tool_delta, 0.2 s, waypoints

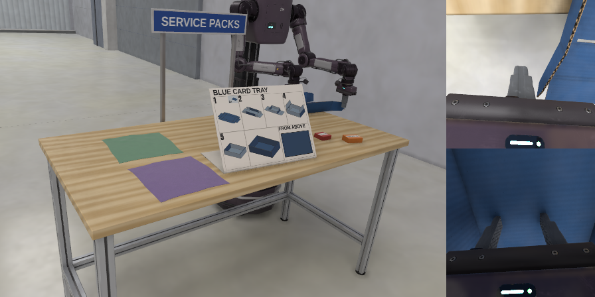R 437 518 2050, 0 100 0, 49 0 -87, 60. L 740 484 2008, 6 100 4, -49 -1 87, 0. Base. Camera 533, 2 37 93, 100 -7 0

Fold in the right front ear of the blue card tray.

R499500513500500500501 L501502517500500500500 B500500500
